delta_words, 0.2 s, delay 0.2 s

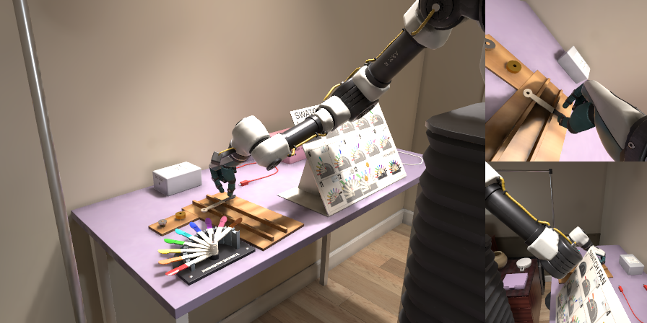R -54 457 1018, 9 98 16, -73 -4 69, 8, tips 15 31 124, 15 63 125, 6 44 74, -10 40 66, -21 39 59. Base. Camera 508, 0 34 94, 100 1 0

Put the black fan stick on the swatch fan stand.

R down 6 away 1 ccw 1 close 1t500500500i500500500m500500500r500500500l500500500 B500500500
